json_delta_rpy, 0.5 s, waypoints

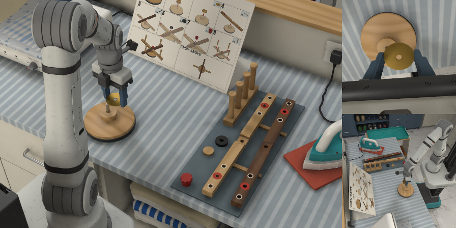R 413 190 122, 0 0 -100, 4 -100 0, 54. Camera -427 -718 1261, 55 45 -70, 62 -78 -2

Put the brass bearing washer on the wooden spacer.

{"arm": {"position": {"x": -7.4, "y": 29.2, "z": -0.8}, "rotation": {"roll": 0.4, "pitch": 0.1, "yaw": 0.0}, "grip": 0.40}}
